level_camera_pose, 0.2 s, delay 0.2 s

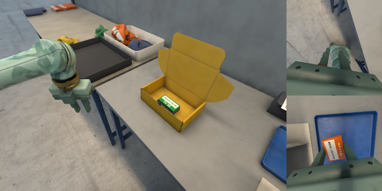R 547 435 105, -14 97 19, 64 -6 77, 54. L -221 376 299, 0 100 0, 100 0 0, 28. Base. Head 0 46. Camera 516, 0 72 70, 100 0 0
R637609276486597519564494577054 L445594325500600500600500500028 B500500500 E500500

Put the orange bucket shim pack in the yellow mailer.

R617600297470589533553487584049
